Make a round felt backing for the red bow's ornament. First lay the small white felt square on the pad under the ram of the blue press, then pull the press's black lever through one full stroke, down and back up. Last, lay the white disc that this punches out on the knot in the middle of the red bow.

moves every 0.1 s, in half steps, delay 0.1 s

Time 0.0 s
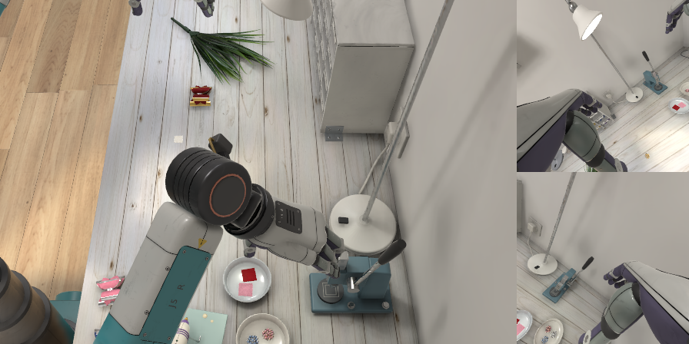C557 R516674331500600500600500502093t515490622i521603619m504605623r487605619l472601598e451664270 L470649425500600500400500498093t515510622i521397619m504395623r487394619l472398598e404643483

hold
R500506500e504518506 L500506500e512516498
R500520500e513552516 L500520500e534550496
R502540501e517580522 L503538499e545576495
R502548501e517588522 L504548500e546584493
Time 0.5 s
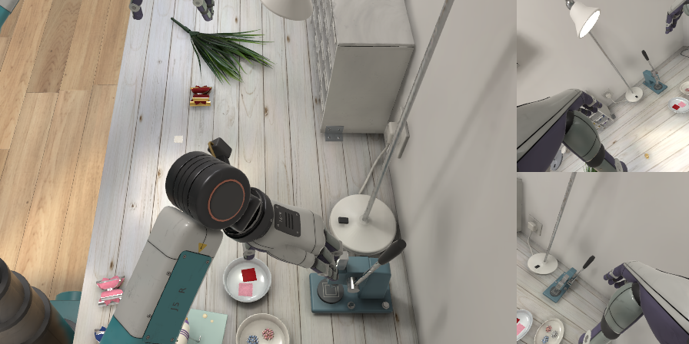C557 R517679331500600500600500502093t515490622i521603619m504605623r487605619l472601598e453675272 L470654425500600500400500498093t515510622i521397619m504395623r487394619l472398598e409653483

R500544500e516582524 L500544500e544582492
R498534499e516572524 L496534500e541572489
R496518500e515556526 L496520500e540556486
Re511532522 L498504499e531532487
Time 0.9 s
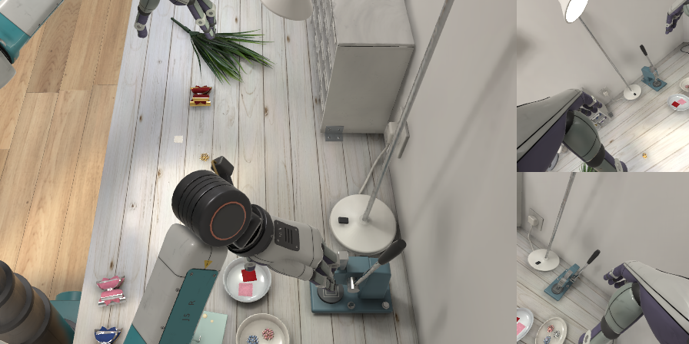C557 R517686331500600500600500502093t515490622i521603619m504605623r487605619l472601598e455688276 L470662425500600500400500498093t515510622i521397619m504395623r487394619l472398598e416666482

hold
L496498500
hold
hold
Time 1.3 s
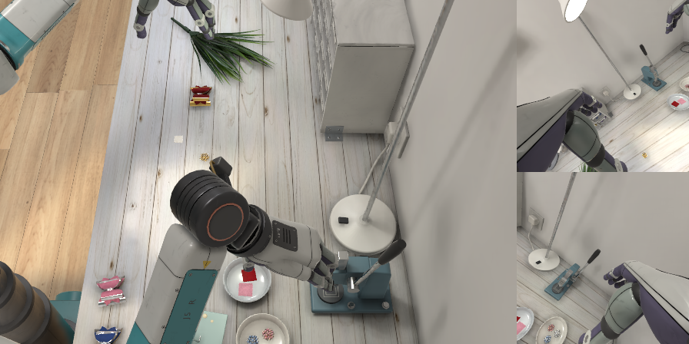C557 R516686331500600500600500502093t515490622i521603619m504605623r487605619l472601598e457692279 L470661425500600500400500498093t515510622i521397619m504395623r487394619l472398598e420670480

hold
Li498500500m500513501r500505502l500501500
Li496500500m500537495r500526502l501514506
Li495500500m501558477r501558487l504542504
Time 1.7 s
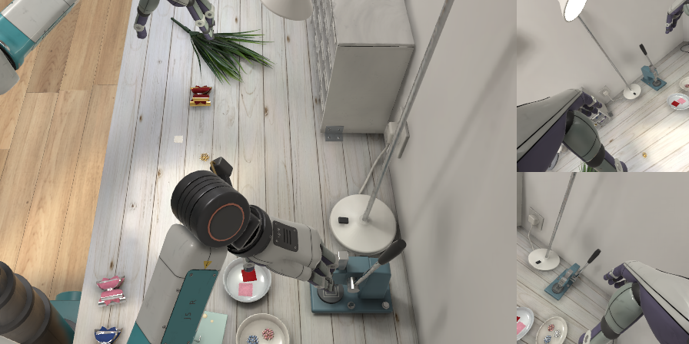C557 R516686331500600500600500502093t515490622i521603619m504605623r487605619l472601598e457692279 L470662425500600500400500498091t515510622i519397619m504411624r487403622l472402600e420670480

Lm502551467r503564464l508560486
Lm502530470r504544458l508551469
Lr503517474l506527471
Lm501504493l503507484
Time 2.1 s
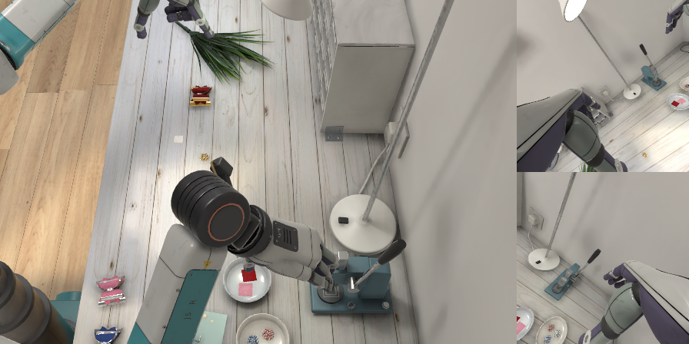C557 R516686331500600500600500502093t515490622i521603619m504605623r487605619l472601598e457692279 L470662425500600500400500498066t515510622i516397619m506462589r491467583l480465579e420670480

Lr500501497l502502494
L497508501498500499500t500497500i500503501m500501499r500501495l502501496
L495526507496500500500t500493500i499506502l501501497e466508521
L494552515491500501500t500490500i499508502e442520537
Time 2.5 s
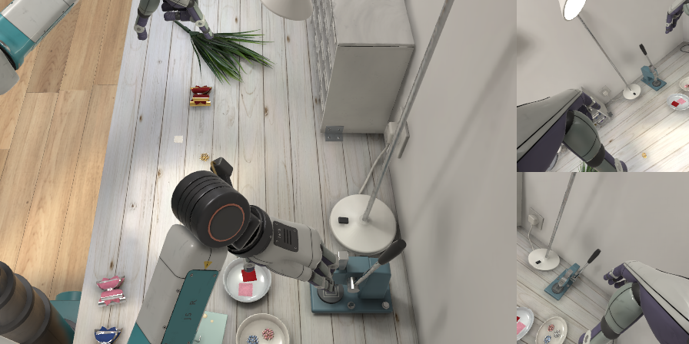C557 R517686331500600500600500502093t515490622i521603619m504605623r487605619l472601598e457692279 L470664426500600498400500498060t515507622i516399620m506464587r491469579l482467571e417671482

L489580521486500498500t500489500i500509502
L487602527483500500500t500491497i500509498
L485612531480498501500t500489490i500509494
L485616531478498500500t500490487i500509489
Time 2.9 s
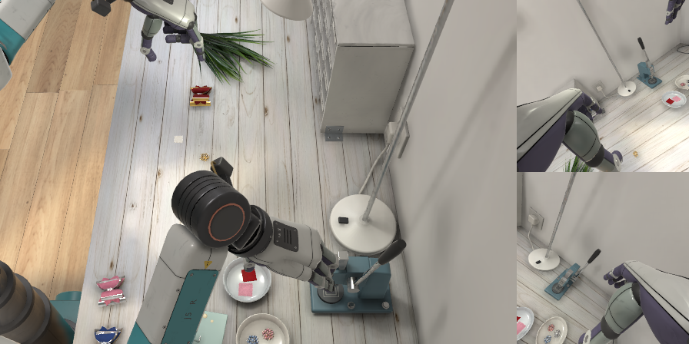C557 R517686331500600500600500502093t515490622i521603619m504605623r487605619l472601598e457692279 L467685431500599486400500498040t515493619i515412619m506464587r491469579l482467571e395679491

L485618531479500498500t501491488i501509486
L486620533479500498500t501491492i501510490
L486620533479500498500t501491495i501510495
L486620533479498498500t501490497i501510499
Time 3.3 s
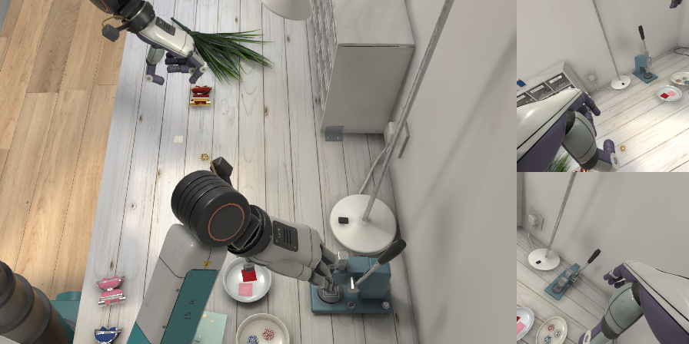C557 R516686331500600500600500502093t515490622i521603619m504605623r487605619l472601598e457692279 L465708436501596473400500498024t516482607i516423606m506464587r491469579l482467571e373676493

L487620532479498498500t500496499i500502499e457488493
L486618533481498499500t500491497i501507497m500501497r500501497l501501498
R500498500 L486616533483500500500t500500499i500503499m499500500r500500499l501500500
L485610533485500500500t500498500m500500501
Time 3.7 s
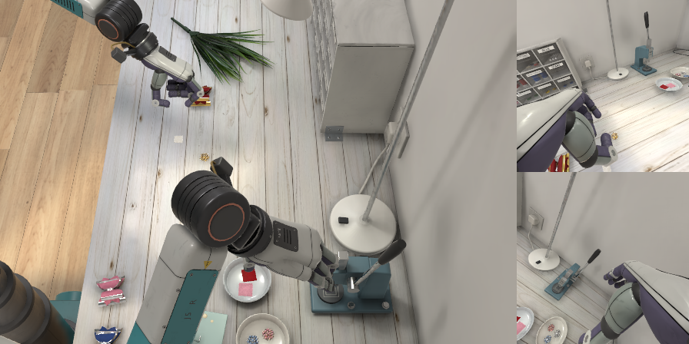C557 R516686331500600500600500502093t515490622i521603619m504605623r487605619l472601598e457692279 L462735443501591459400500497011t517473604i517430604m506464586r491469577l482468570e362672492

L485596531487498499500t501498499i501504499m500499500r500500499l501500500
L487584532t500501500i500500501m500499501r500499500l500500501
L486578533498500499500t501500500i500501500r499500500
L486568529t500501501i499498501m500500501r500500501
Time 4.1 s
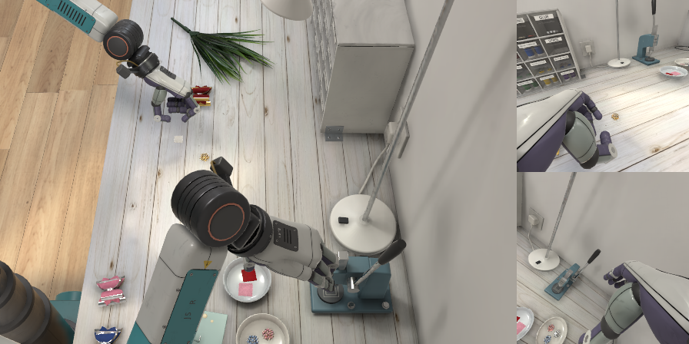C557 R516686331500600500600500502093t515490622i521603619m504605623r487605619l472601598e457692279 L458758451501587452400500497010t517473603i518432605m506464587r491468578l482468570e366675493

L488550523
L492530514
L495514507r500500499
hold
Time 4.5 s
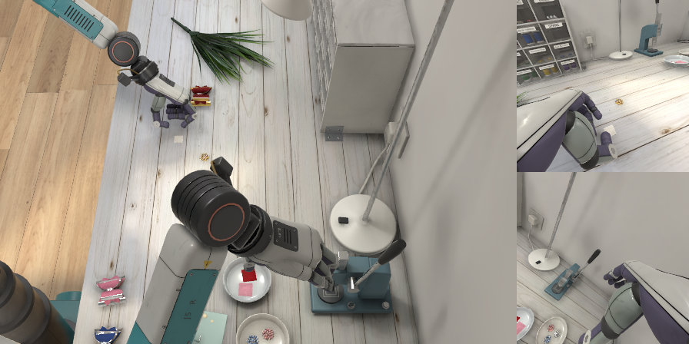C557 R516686331500600500600500502093t515490622i521603619m504605623r487605619l472601598e457692279 L457766454502588452400500497011t517473604i517431605m506464587r491469579l482468571e367678493

L500498500
hold
hold
hold
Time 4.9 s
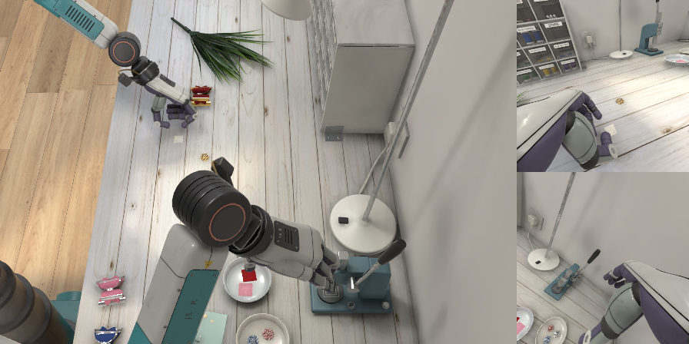C557 R517686331500600500600500502093t515490622i521603619m504605623r487605619l472601598e457692279 L457766454502588452400500497011t517473604i517431605m506464587r491469578l482468571e367678493

L496498500
R496498500 L494498500
R502500496 L496498498
L501498498
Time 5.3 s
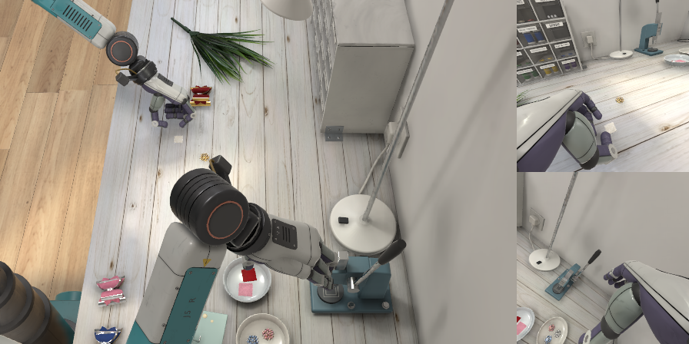C557 R517686332500600500600500502093t515490622i521603619m504605623r487605619l472601598e457692279 L456765454502588452400500497011t517473604i517431605m506464587r491469578l482468571e366678493

hold
R496498498
hold
L502510496500500500500
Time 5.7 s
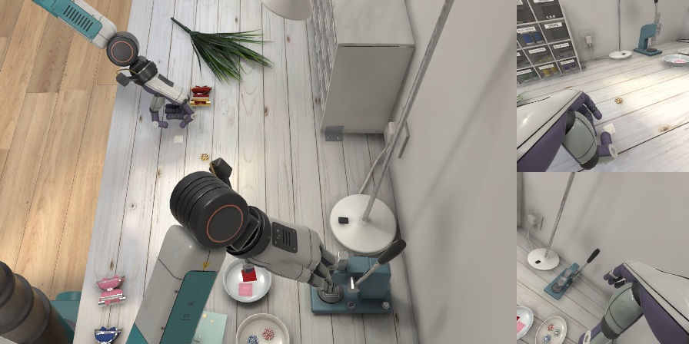C557 R516686331500600500600500501093t515490622i521603619m504605623r487605619l472601598e456692278 L456765454501588452400500497011t517473604i517431605m506464587r491469578l482468571e366678493

R500500504 L507524488500504500500
L509530484500506500500
L509526484500506500500
L506520491
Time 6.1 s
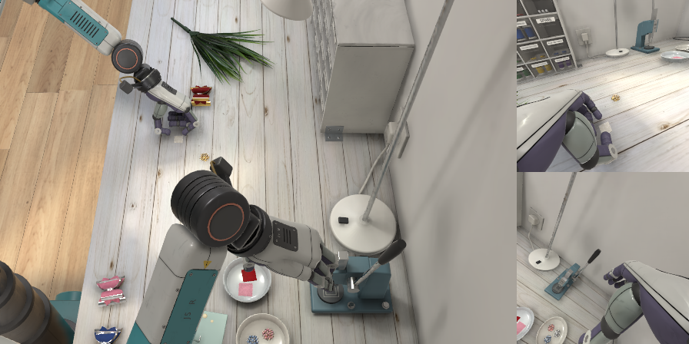C557 R516686331500600500600500502093t515490622i521603619m504605623r487605619l472601598e457692279 L457770451500588452400500500011t517473604i517431605m506464587r491469578l482468571e370680493

L502516496
L500510500
R500498500
hold
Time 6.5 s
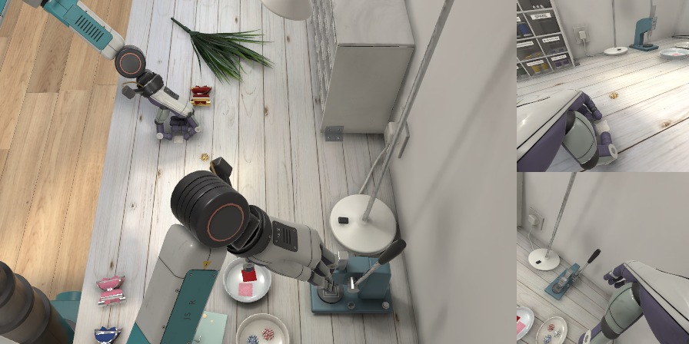C557 R516686331500600500600500502093t515490622i521603619m504605623r487605619l472601598e457692279 L458773451500588452400500501010t517473604i518432604m506464587r491469578l482468571e373682493

Li500499501
Lt500496500i500503501
Lt500495500i500504500
hold
Lt500497500i501504500
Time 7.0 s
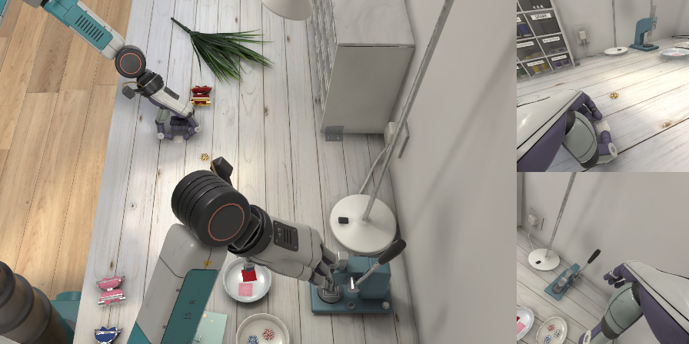C557 R516686331500600500600500502093t515490622i521603619m504605623r487605619l472601598e457692279 L458773451500588452400501501005t518470604i518435604m506464587r491469578l482468571e373682493

Li501504500
Lt500498500i501504500
Lt499498500i500504499
Lt500500499i500502499m500500499
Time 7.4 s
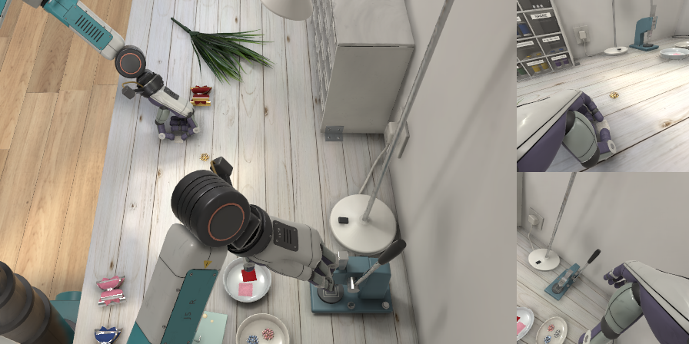C557 R516686331500600500600500502093t515490622i521603619m504605623r487605619l472601598e457692279 L458773451500588452400500501002t518468604i519438605m506464587r491469578l482468571e373682493

Lt499498498i500504498m500502496r500501496l501500497
Lt500498498l502501496
L496498498t500496499i501505498m500502496r500501496
L498492499m500502496r500501496l502501496
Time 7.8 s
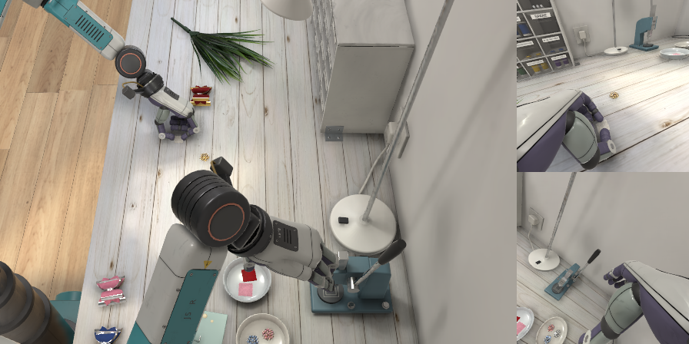C557 R516686331500600500600500502093t515490622i521603619m504605623r487605619l472601598e457692279 L458773451500588452400500501001t518468604i518438604m506465583r492469575l482469567e372682493

L498484499i501504498m500502496r500501496l501501496
L500480500t499498498m500501496r500501496l501500497
L500480500i500503499r500501496
L498478499m500499498r500500497
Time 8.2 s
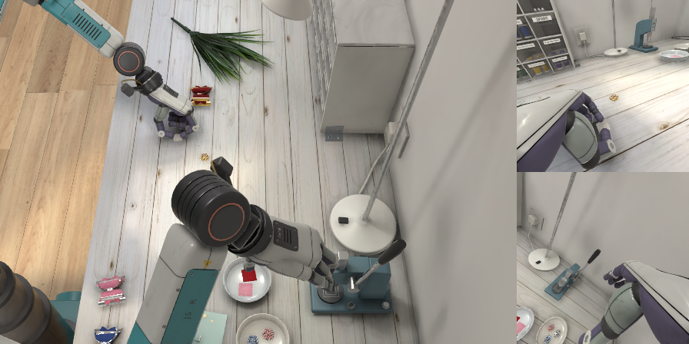C557 R517686331500600500600500502093t515490622i521603619m504605623r487605619l472601598e457692279 L458770451500588452400500501000t518468604i519438605m506467579r492471572l483470563e371680493

L497482501l500499501
hold
hold
hold
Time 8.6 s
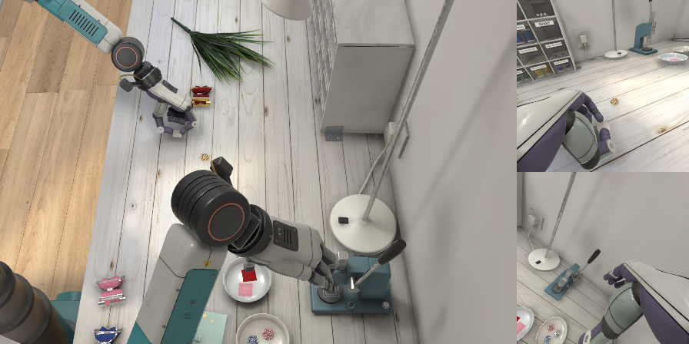C557 R517686331500600500600500502093t515490622i521603619m504605623r487605619l472601598e457692279 L458767451500588452400500501000t518467604i518438605m506466577r492470570l483469562e370680493

hold
hold
L501500498
L503500497
hold
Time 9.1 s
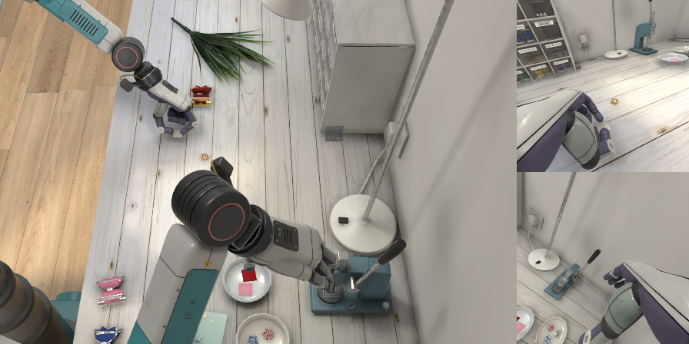C557 R517686331500600500600500502093t515490622i521603619m504605623r487605619l472601598e457692279 L458767451500588452400500501000t518467604i518438605m506466577r492470570l483469563e370680493

L502498501
hold
hold
L506482490
L515462478
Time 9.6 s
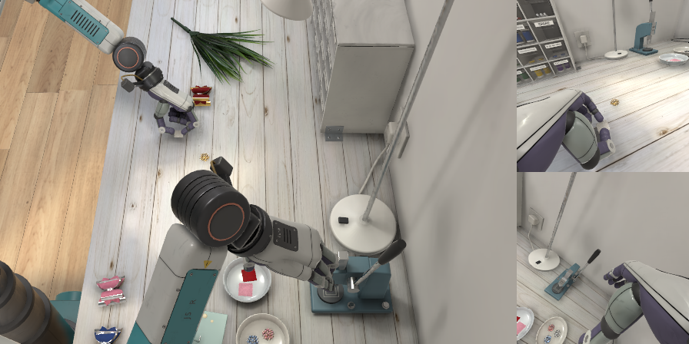C557 R516686331500600500600500502093t515490622i521603619m504605623r487605619l472601598e457692279 L459767450500588452400500501000t518467604i518438605m506466577r492470570l483469563e370679493

L526440463498498499500
R498498499 L534428449498496499500
R499500502 L537442441500490500500
L537464440500482500500
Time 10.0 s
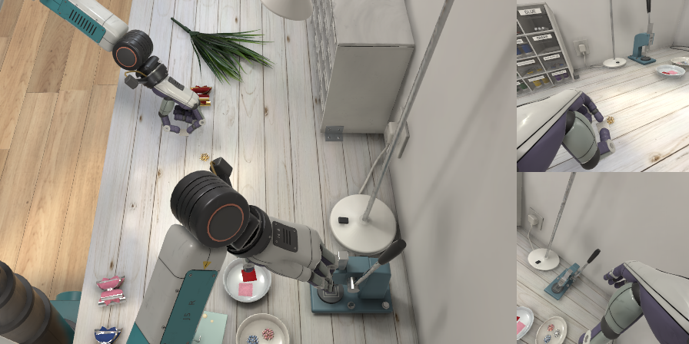C557 R516686331500600500600500502093t515490622i521603619m504605623r487605619l472601598e457692279 L465754441501587451400500499000t518467604i518438605m506466577r492470570l483469563e373679493

L538474438498478499500t500499499i501504497m500500501r500500499
R500498500 L540482432498474499500
L545492426498468499500
L548498418496464498500
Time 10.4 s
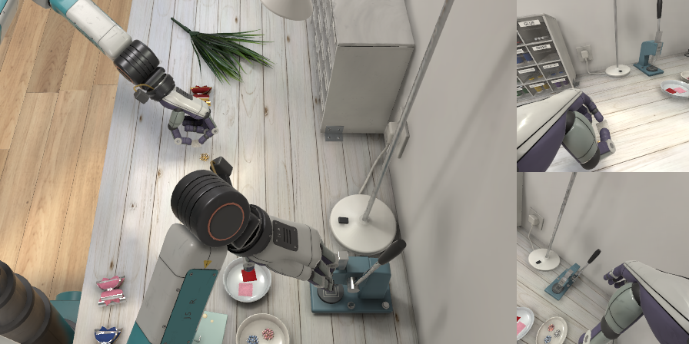C557 R516686331500600500600500502093t515490622i521603619m504605623r487605619l472601598e457692279 L473750429508587452401500485000t518467604i519438605m506466578r492470570l483469563e380683493

L555498406497460497500e618558470
L560498395499456497500
L563496392499454497500t499499499
L561500393498454499500
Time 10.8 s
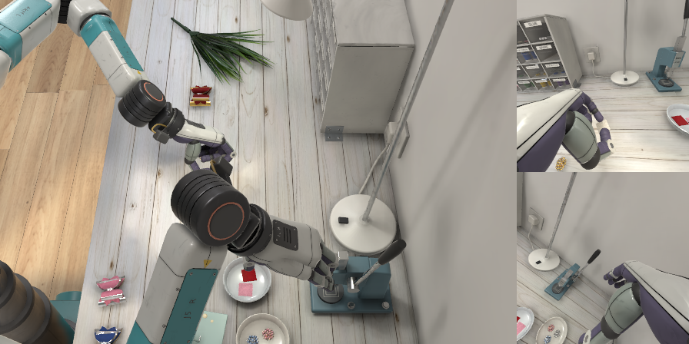C557 R517686331500600500600500502093t515490622i521603619m504605623r487605619l472601598e457692279 L487749406525586455412501453000t518467604i519438604m506466578r492470570l483469563e413701482

L561500391499454497500t499498499i500505498m500500499r500500498l501500500e641564380
L562500391499454497500i501505498m500500498r500500497l501500499e629552363
L560500389499454497500t500497498m500501497r500500496l501500498e611544349
L558502390498454499500m500501497l501500498e593532341
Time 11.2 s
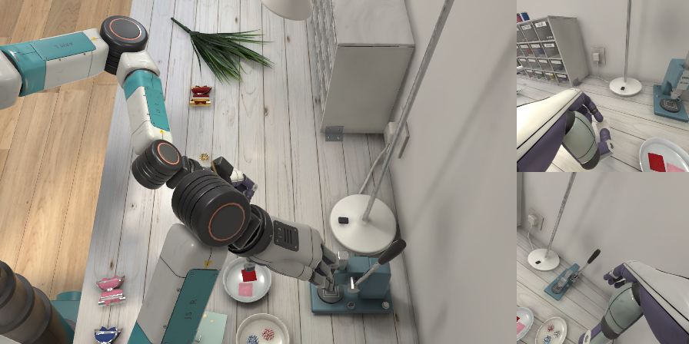C557 R517686331500600500600500501093t515490622i521603619m504605623r487605619l472601598e457692279 L502749382540585465433501425000t518467605i519438604m507467577r492470569l483469562e441713453

L560502395498458499500m500501497r500500496
L567510404499464497500
L568524422499474497500
L566534443498482499500
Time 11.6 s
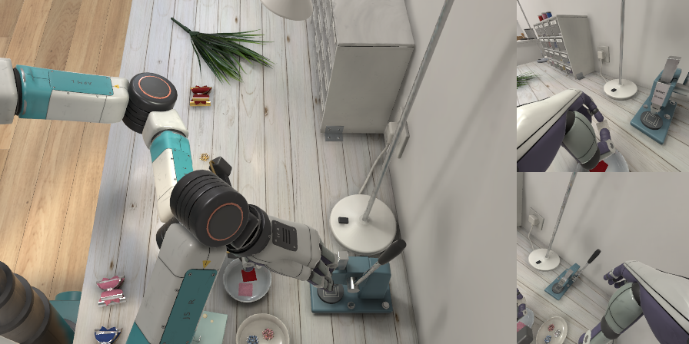C557 R516686331500600500600500502093t515490622i521603619m504605623r487605619l472601598e457692279 L514750363549584476456500410000t518467604i519438605m507468574r492470567l483469559e451716428

L565544462e509500426
L560548475e506498444
L547538485
L532526491
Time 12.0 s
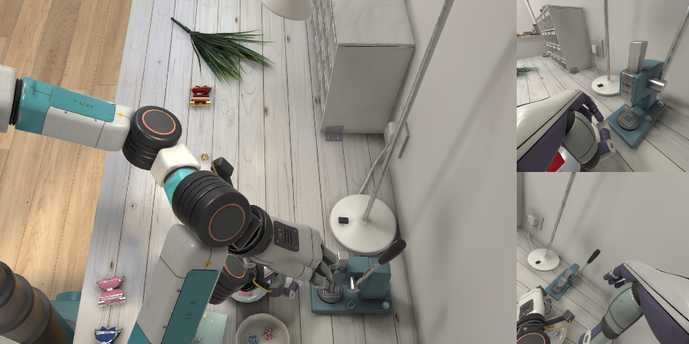C557 R517686331500600500600500502093t515490622i521603619m504605623r487605619l472601598e457692279 L530760353551584480464500407000t518467604i519438605m507468573r492470566l483469559e454717407

L516514498
hold
Lt499499498i500504498m500499502r499500500l501500502
Lm500499503r499500501l500500503
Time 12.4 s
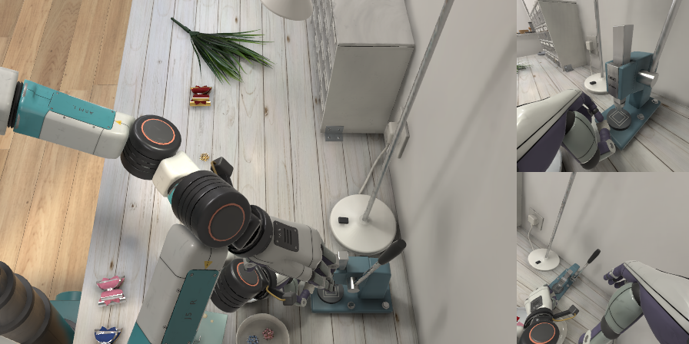C557 R517686331500600500600500502093t515490622i521603619m504605623r487605619l472601598e457692279 L533762352551584480464500407000t518467604i519438605m507468573r492470566l483469559e454717405

Lm500499503r499500502
Lt500499499m500500503l501500503
hold
hold
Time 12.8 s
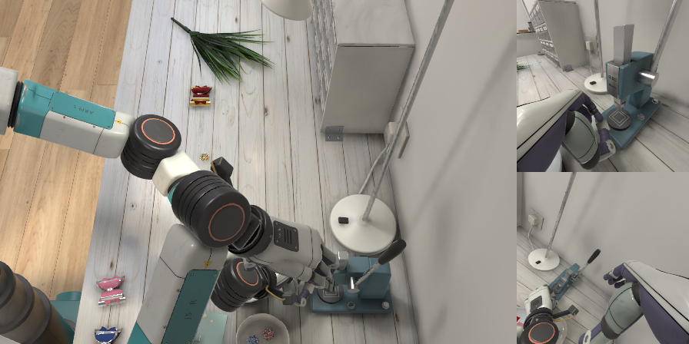C557 R517686331500600500600500502093t515490622i521603619m504605623r487605619l472601598e457692279 L533763352551584480464500407000t518468604i518438605m507467576r492470569l482469562e454717405

L512504503
L526508504500502500500
L535510504
L538510502501502498500
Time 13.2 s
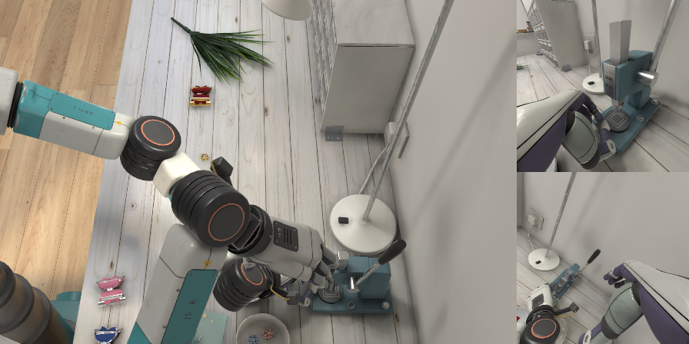C557 R517686331500600500600500502093t515490622i521603619m504605623r487605619l472601598e457692279 L536764353550584480463500407000t518468604i518438605m507467578r492470570l483469562e454717404

L534506501501502498500
L528504501500502500500
L517504500e503488486
L508504501e505488493
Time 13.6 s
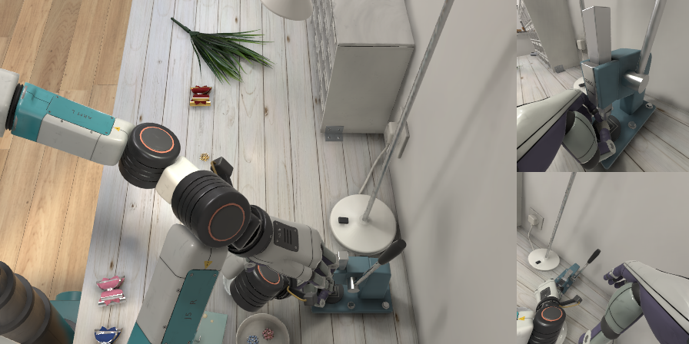C557 R517686331500600500600500502093t515490622i521603619m504605623r487605619l472601598e457692279 L544766353550584479462500408000t518468604i518438605m507467578r492470570l483469562e454715398

L502504501e503490497
L500502500i501503498r500500499l501500501e504492500
Lt500499500i500501500r500500499l500500501
Lt500501500i500499500r499500500l500500499
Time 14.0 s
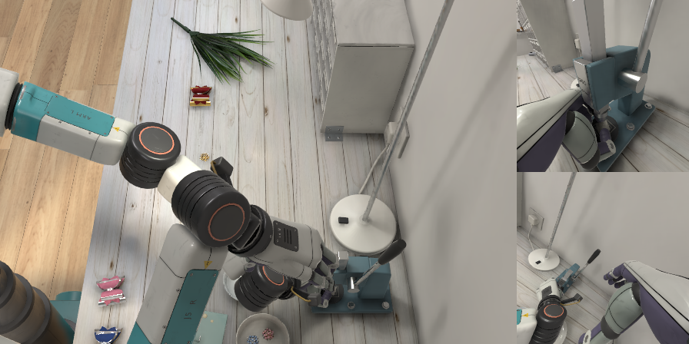C557 R516686331500600500600500502093t515490622i521603619m504605623r487605619l472601598e457692279 L545767353550584479462500408000t518468604i519438604m507467578r492470570l483470562e455713398

Lr499500500l501500500
Lt500502500i500499500r500500499l501500500
Lt500504500i499495500m500499503r500499503l500499502
Lt500503500m500498506l500499504
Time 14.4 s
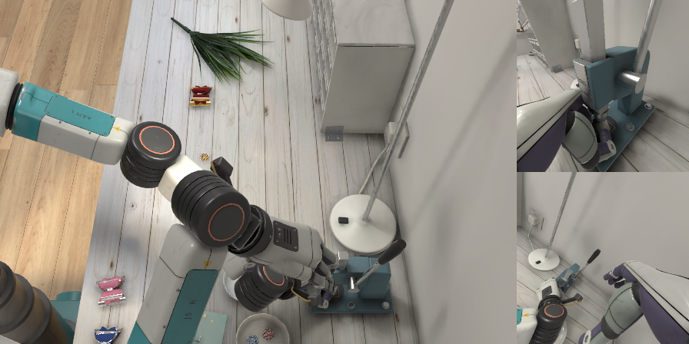C557 R517686331500600500600500502093t515490622i521603619m504605623r487605619l472601598e457692279 L545767353550584479462500408002t518469604i518437605m507467578r492470570l482470562e455713398

Lm500498507r500499503l500499505
L497498501m500499503r500499503l500499504
L491492501m500499503r500499503
L483486500l500499502
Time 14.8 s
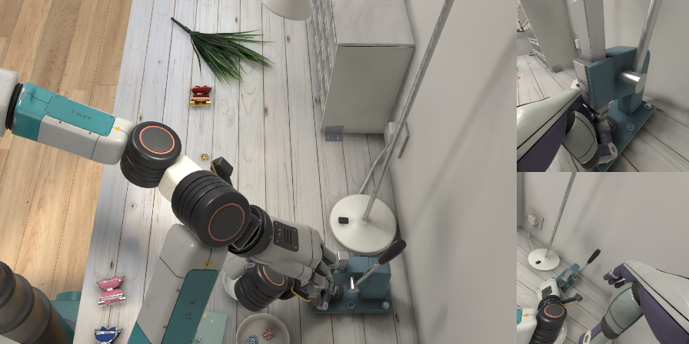C557 R517686331500600500600500502093t515490622i521603619m504605623r487605619l472601598e457692279 L544766353550584479462500408008t518472604i518433605m507465584r491469575l482469567e455713399

L468482500502502501500r500500502l500499502
L452478502503506503500m500499501
L445462502503512508500r500500501l501500502
L447446502505518513500r500500501l501500502e508476555
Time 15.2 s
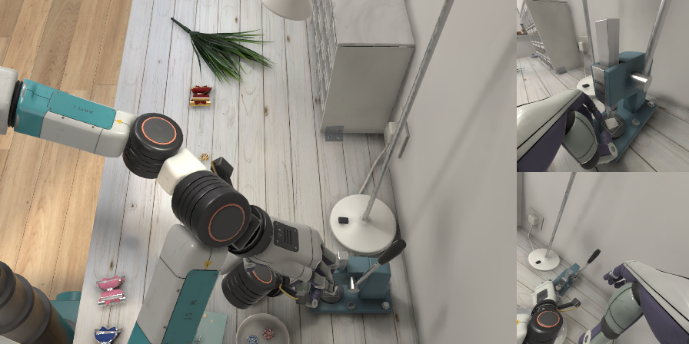C557 R517686331500600500600500502093t515490622i521603619m504605623r487605619l472601598e457692279 L538763353549585479460501409008t518472604i518433605m507465586r491469577l481468569e455714405

L460450503506516511500e507472542
L473464502503512508500
L485482500502506505500m499500501
hold
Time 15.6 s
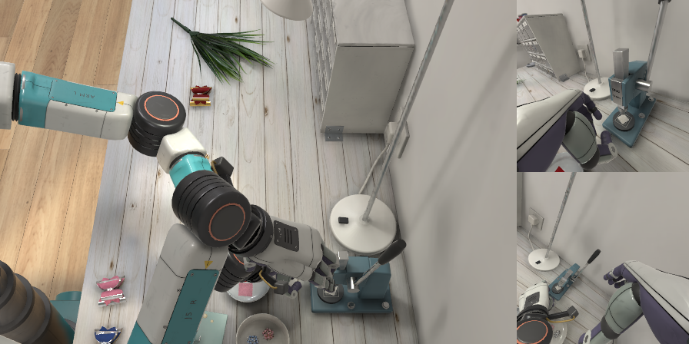C557 R517686331500600500600500502093t515490622i521603619m504605623r487605619l472601598e457692279 L528754353540589477450500414009t518472604i518433605m507464586r491468578l482468570e456709414

L500498500
L501498503
Rt500501500i500499501m500498500r500498500l500499501 L499498504
Rt500505500i500496501m500495500r500495500l500497502 L491496516500504500500
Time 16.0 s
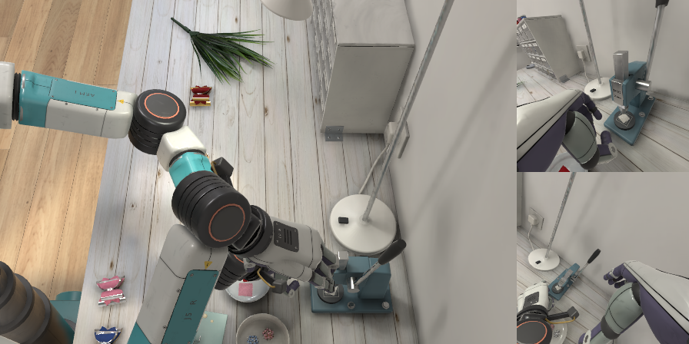C557 R517686331500600500600500502093t515490622i521603619m504605623r487605619l472601598e457692279 L528753354539589477449500414009t518472604i518433605m506464587r491468578l482468570e456709415

Rt500508500i500492502m500492500r500492500l500494503 L484492534501510503500
Rt500510500i500491503m500490500r500490500l500493504 L475488561503516503500
R502500501t500511500m500489500r500490500l501492504 L467486577505520504500e481488600
R516500509499500497500t500511500i500494502m500489500r500490500l501493503e502490501 L459484591504522506500e470480615
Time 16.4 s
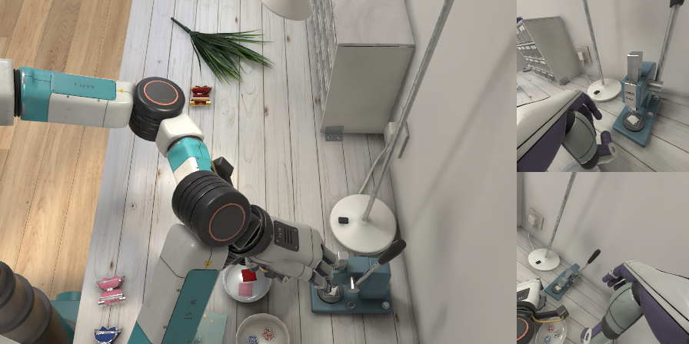C557 R517686331500600500600500502083t515498622i521596621m504597623r488597620l472596601e457692279 L525752361537590476443501418009t518472604i518433605m506464587r491468578l482468570e455709425

R535502521500500494500t500511500i500493501m500489500r500489500l500493503e504480506 L456482599504526506500e457478621
R559504535500500489500t500509500i500491501m500494500r500490500l500492503e510482523 L453482604506526507500e445476620
R578506542502500486500t500507500m500495500r500496500l500496501e515488543 L453482604506526507500e436472614
R589508547502500486500i500495500m500496500r500497500l500496501e518490552 L454482602506526507500e426470608
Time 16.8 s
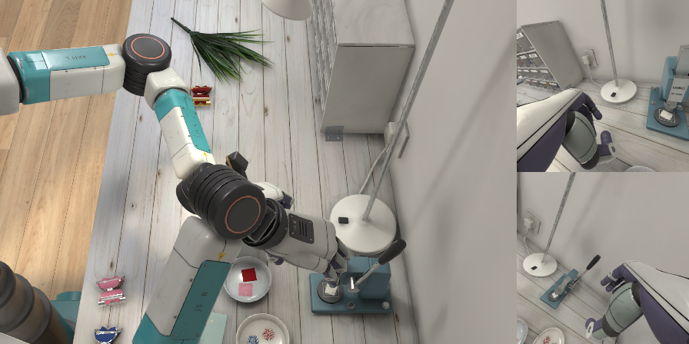C557 R527687337505600500600495502057t515512622i521586623m504584623r488582620l472585606e459688284 L513748385527592473427501431008t518472604i518433605m506464587r491468578l482468570e442703457

R592508550500500483500t500498500i500496500 L455482600506526507500e421466599
R591508552500500483500t500499500i500497500 L458484593504524506500e420468584
R591510548500498483500t500499500i499500500 L464486578505520504500e427472568
R590516534501498487500t500505499i500497500m500498500 L475488557503514503500
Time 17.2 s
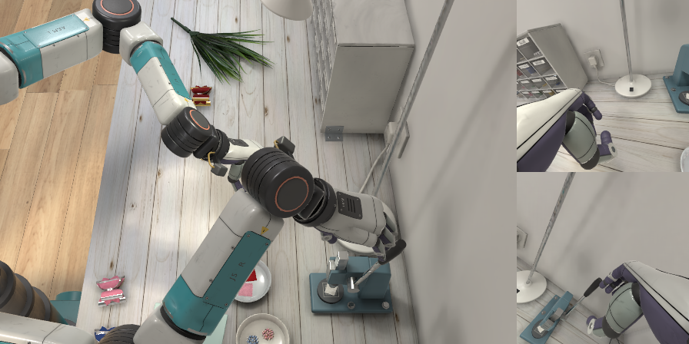C557 R547689348516599500599484502052t515513622i521581623m504580623r488581620l472582606e462684299 L504744406518594473416501446008t518472604i518433605m506464587r491468578l482468570e425696476

R580524520499500491500t500501500i500499500m500499500l500502500 L483492536501508503500
R545542507t500503500l501500500 L492496519501504503500
R508556501t500499500m500501500l500499500
R490552498
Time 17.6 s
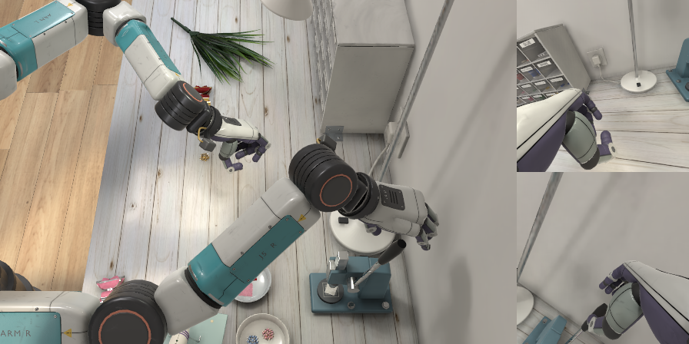C557 R561697352520598500598480502048t515516622i521580623m504579623r488581620l472583606e463685307 L500743413515595473413500451008t518472604i518433605m506464587r491468578l482468570e420694480

R490540498t500499500 L499498497
R496522500l500499500 L502500501
Rl500501500
Rl500501500
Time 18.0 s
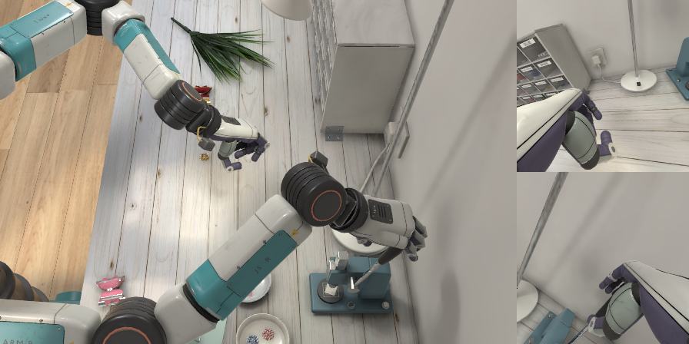C557 R559704351521598500598479502050t515515622i521580623m504580623r488581620l472581606e462690304 L500743413515595473413500451008t518472604i518433605m506464587r491468578l482468570e420694480

R500498500 L499500497
R497498501
R478494500502500496500 L497500501
R458490498502500494500 L497498501
